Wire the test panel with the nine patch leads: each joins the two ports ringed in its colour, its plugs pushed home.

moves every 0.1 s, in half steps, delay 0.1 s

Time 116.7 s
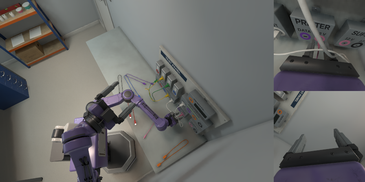C563 R479611305563516576451432555094e427675226 L558781329577549542548500412034e456747365

L382466435
L372462430
L372446432500506500500
L381426438501514502500
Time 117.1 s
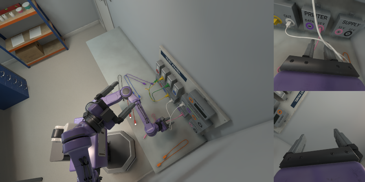C563 R479611304563516576451432555094e427675226 L538775318577548542548500412034e455740368

L397406449501534502500e472456546
L416396460501554502500e456476573
L436396474501570502500
L454404482501576502500
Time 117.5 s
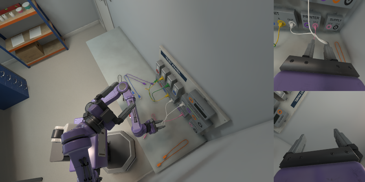C563 R479611304563516576451432555094e427675226 L521760310584549524527500404034e451732375

L469416490501576502500
L476428492498572501500
L483442493498564501500
L488456496500554500500
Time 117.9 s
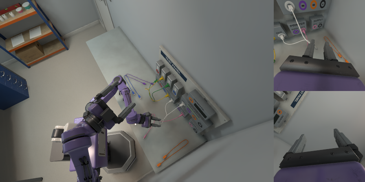C563 R479611305563516576451432555094e427675226 L515746308585550487484500401034e439735390

L492470496500540500500
L497482497499528498500
L499492498498516501500
L499496498
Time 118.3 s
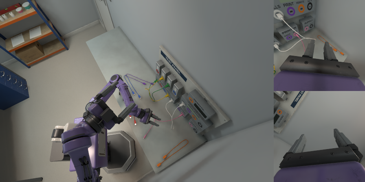C563 R479611305563516576451432555094e427675226 L514741307580550467462500407034e433737396

L500498500500504500500
hold
hold
hold
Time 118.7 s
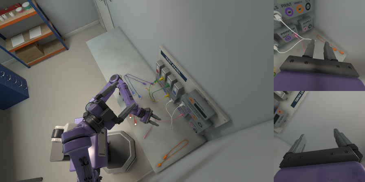C563 R479611304563516576451432555094e427675226 L514741307579550465460500408034e432738397

hold
B500500494
B500500480
L499500498 B500500461
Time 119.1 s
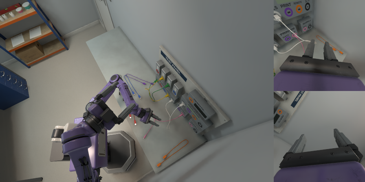C563 R479611304563516576451433555094e427675226 L514741306579550464459500409034e432738397

R502500493 L500500494 B500500445
B500500436
B500500434
L499498498 B500500439
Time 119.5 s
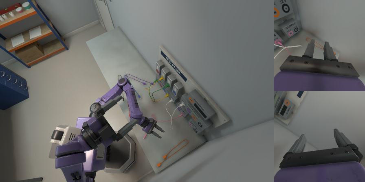C563 R482611286575516564461432562094e420675219 L517741283572550452445500417034e449738388

B500500449
B500500464
L501500504 B500500482
R499500504 L501500504
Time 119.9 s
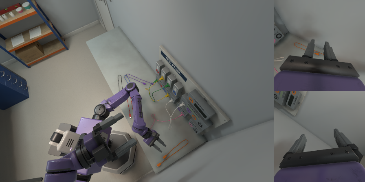C563 R483611272583516554469432567094e410675213 L516740264565550443434500425034e466738375

L500500506
L499500504
hold
hold
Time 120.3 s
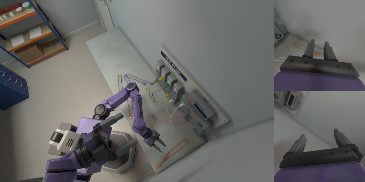C563 R483611273583516554469433567094e410675213 L517741265565550443434500425034e466738375

hold
hold
hold
hold
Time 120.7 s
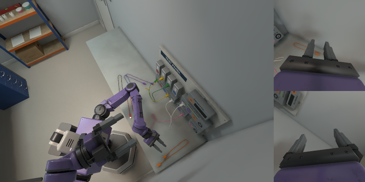C563 R483611273583516554469432567094e410675213 L517741265565550443434500425034e466738375

L495504504500510500517
L491512510500524500500
L482526521500540500500
L475540536500550500500
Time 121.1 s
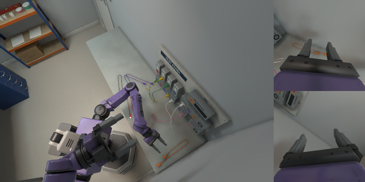C563 R483611272583516554469432567094e410675213 L516742265560550438428500430051e465739377

L467554550500560500500
L460564561500568500500
L455574566498572501500
L452578570498574501500
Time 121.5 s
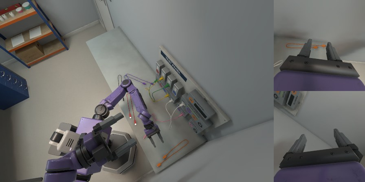C563 R483611273583516554469432567094e410675213 L510751274535551421408501460051e455744388

L451582572498574501500
L447584574498574501500
L445588574498576501500
L445592572499576503500
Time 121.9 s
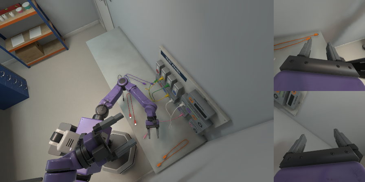C563 R483611273583516554469432567094e410675213 L502766286499551414400501501051e445748394

L449592567499572503500e511528490
L453590559501566502500e521530482
L459584546501556502500
L465576533501548502500
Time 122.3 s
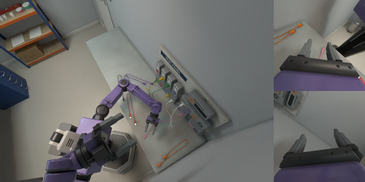C563 R483611273583516554469432567094e410676213 L493781298465550421409501541051e446752393

L474562517501536502500
L481546507502524499500
L490526501502514499500
hold
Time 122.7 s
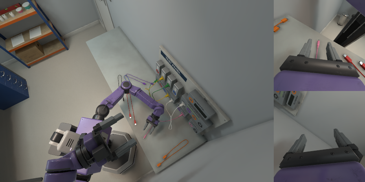C563 R483611273583516554469432567094e410676213 L489791301450550429419500558051e450756390

hold
hold
L489516487500500500474
L479530471500502500500
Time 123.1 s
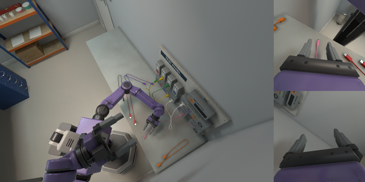C563 R483611273583516554469432567094e410676213 L489792301448550431420500560051e451756389

L472546463
L475552464
L481550475
L487542486
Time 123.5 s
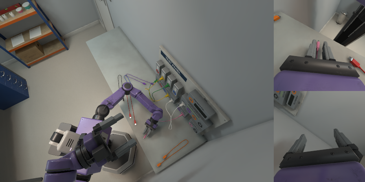C563 R483611272583516554469432567094e410676213 L485800295447550431421500561025e451758388

L494526494
hold
L499504498502502499500
L499504498502502499476
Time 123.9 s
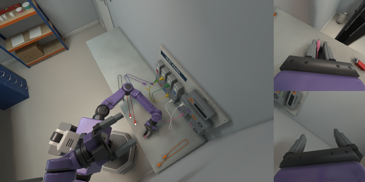C563 R482611273583516554469433567094e410675213 L483803294447550431420500561025e452760388

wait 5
L500500500500500500500
hold
hold
hold
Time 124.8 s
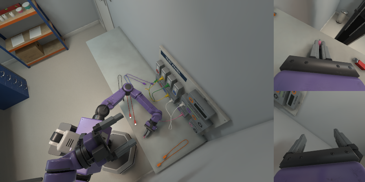C563 R483611273583516554469432567094e410676213 L483803294447550432421500561011e452760387

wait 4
L500500500500500500514
hold
hold
hold
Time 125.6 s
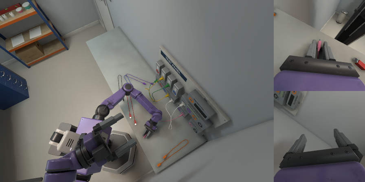C563 R483611273583516554469432567094e410676213 L483803294447550432421500561025e452760387

L501496502
L504478505
L510460511
L519448523
L526450533500500500525
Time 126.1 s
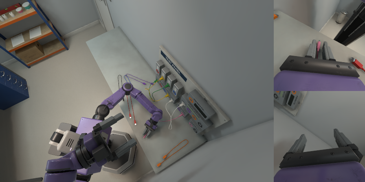C563 R483611273583516554469432567094e410676213 L484799295447550432421500561025e452759388

L527460535
L523472530
L515486518
hold
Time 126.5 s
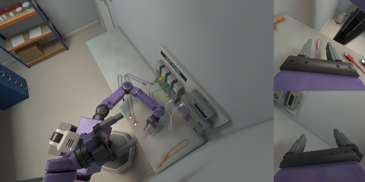C563 R483611273583516554469432567094e410676213 L489793301447550432421500561050e451756389

hold
hold
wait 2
L487508486500502500497
L475520471
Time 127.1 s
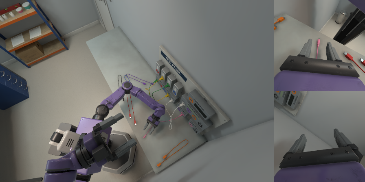C563 R483611273583516554469432567094e410676213 L489793301447550432421500561050e452756389

L465534461500504500500
L468540463500504500497
L477540472
L486536484500502500497
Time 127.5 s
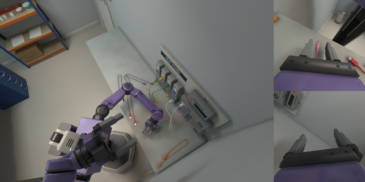C563 R483611273583516554469432567094e410676213 L484798295445550433422500563044e452758388

L494524494
L497512499500500500497
hold
L500500500500500500497
